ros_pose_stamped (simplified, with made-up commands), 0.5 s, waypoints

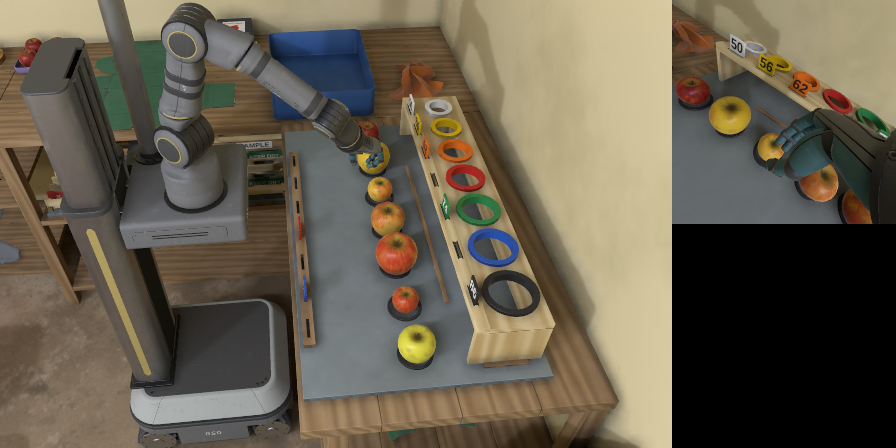R 453 -10 142, -14 34 -93, 99 7 -12, 22, tips 13 22 104, 17 56 106, 4 56 105. Base. Camera 279 -1105 1028, 7 71 -70, 99 -10 0
pose: {position: {x: 0.4534, y: -0.0100, z: 0.1422}, orientation: {x: -0.678, y: -0.712, z: -0.076, w: 0.168}}
gripper: {position: 0.0215}
thumb: {thumb_x: 0.0130, thumb_y: 0.0220, thumb_z: 0.1045}
index: {index_x: 0.0174, index_y: 0.0563, index_z: 0.1055}
middle: {middle_x: 0.0040, middle_y: 0.0561, middle_z: 0.1052}
base: {forward: 0.0000, left: 0.0000, turn_left: 0.000}

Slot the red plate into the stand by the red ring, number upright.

pose: {position: {x: 0.3025, y: -0.1118, z: 0.0838}, orientation: {x: -0.684, y: -0.683, z: -0.180, w: 0.180}}
gripper: {position: 0.0218}
thumb: {thumb_x: 0.0130, thumb_y: 0.0219, thumb_z: 0.1045}
middle: {middle_x: 0.0040, middle_y: 0.0555, middle_z: 0.1051}
base: {forward: 0.0001, left: -0.0002, turn_left: 0.000}
